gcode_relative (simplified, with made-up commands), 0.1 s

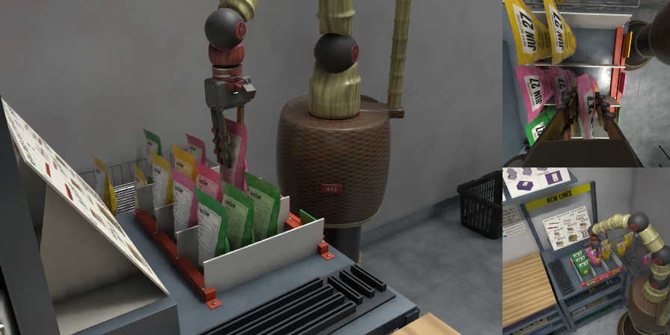R 518 -232 196, -2 0 -100, -70 71 1, 28. Base. Camera 1493 -21 600, -90 -15 -40, -15 99 -3

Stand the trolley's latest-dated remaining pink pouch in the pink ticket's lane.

G91 G1 X-0.3 Y-0.3 Z-18.3 A0.0 B0.0 C0.0 S27.0
